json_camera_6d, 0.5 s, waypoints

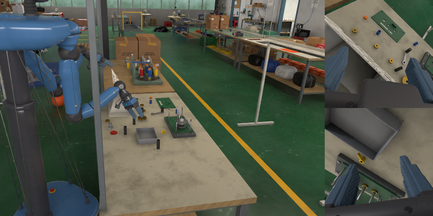R -156 50 1748, 49 82 29, -69 15 71, 64. L -407 -319 2012, 68 35 64, 67 5 -74, 94. Base. Camera 1621, 3 -93 -37
{"right": {"position": [-0.156, 0.050, 1.748], "rotation": [-0.538, 0.546, -0.642, -0.689, 0.154, 0.708], "gripper": 0.064}, "left": {"position": [-0.407, -0.319, 2.012], "rotation": [0.286, -0.937, 0.203, 0.672, 0.045, -0.739], "gripper": 0.094}, "base": [0.000, 0.000, 0.000]}

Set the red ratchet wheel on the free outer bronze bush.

{"right": {"position": [-0.221, 0.057, 1.741], "rotation": [0.036, 0.195, -0.980, -0.860, 0.506, 0.069], "gripper": 0.064}, "left": {"position": [-0.406, -0.318, 2.012], "rotation": [0.286, -0.935, 0.210, 0.672, 0.040, -0.739], "gripper": 0.094}, "base": [0.000, 0.000, 0.001]}
